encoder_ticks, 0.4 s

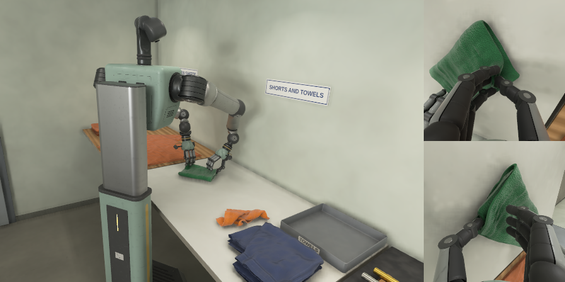R joints 71 23 -113 49 -70 37 -25, 486 -196 39, -45 35 -82, -64 51 57, 42, tips 0 -31 145, 23 29 146, 0 29 146, -23 29 147. L joints 68 12 -97 75 -65 -3 26, 469 -33 56, -16 -24 -96, 55 79 -29, 3, tips 0 9 146, 23 1 145, 0 -12 148, -23 -1 146. Torso joints 865. Base. Camera -1009 -755 722, 89 35 -30, 37 -93 5
2858,2307,764,2606,1246,2473,1759,42,0,-31,145,23,29,146,0,29,146,-23,29,147,2818,2185,939,2904,1313,2012,2338,3,0,9,146,23,1,145,0,-12,148,-23,-1,146,865,0,0,2048

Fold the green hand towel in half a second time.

2857,2306,763,2605,1246,2475,1758,44,0,-32,145,23,29,147,0,30,147,-23,30,147,2817,2190,940,2908,1314,2011,2342,0,0,-1,142,23,1,145,0,-3,145,-23,1,145,865,0,0,2048
